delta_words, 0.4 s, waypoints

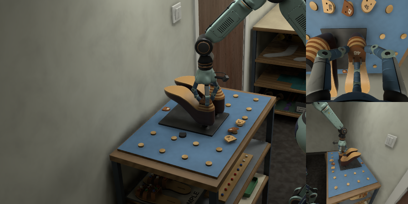R 168 838 1572, 1 100 -2, -87 0 -49, 43, tips 0 -29 146, 25 14 146, -26 15 146. Base. Camera 1001, -3 47 88, 100 7 0

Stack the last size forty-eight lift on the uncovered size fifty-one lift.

R down 3 close 14t500499500i499500500m501500500 B500500501
